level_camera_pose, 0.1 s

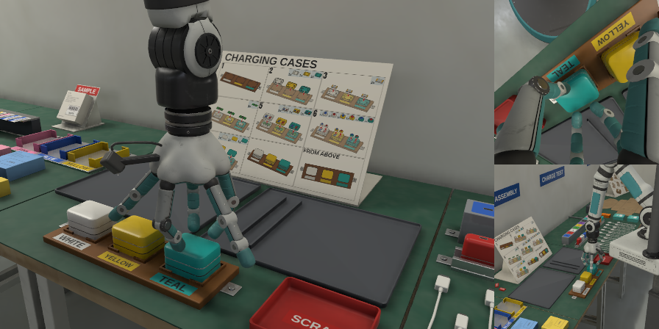R -72 300 532, 0 100 0, 51 0 86, 44, tips 0 -29 146, 112 -36 130, 18 25 147, -18 25 147, -112 -36 130. Base. Camera 370, 1 35 94, 100 -2 0
R482575383500600500551500586044t500500500i500500500m500500500r500500500l500500500 B500500500

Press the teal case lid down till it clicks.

R482573383500600500551500586052t500494500i502499498m503503499r497503499l498500499
